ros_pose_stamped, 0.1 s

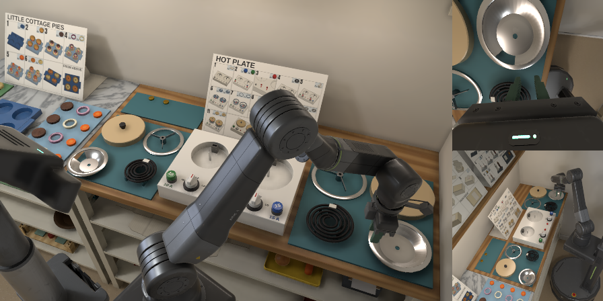R 509 -339 105, 0 0 -100, -88 -47 -1, 28. Base. Camera -202 -392 1019, 55 44 -71, 62 -79 -1
pose: {position: {x: 0.5088, y: -0.3395, z: 0.1046}, orientation: {x: -0.857, y: 0.515, z: -0.001, w: 0.003}}
gripper: {position: 0.0280}
base: {forward: 0.0000, left: 0.0000, turn_left: 0.000}

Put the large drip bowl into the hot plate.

pose: {position: {x: 0.5116, y: -0.3942, z: 0.1003}, orientation: {x: -0.895, y: 0.446, z: -0.003, w: 0.000}}
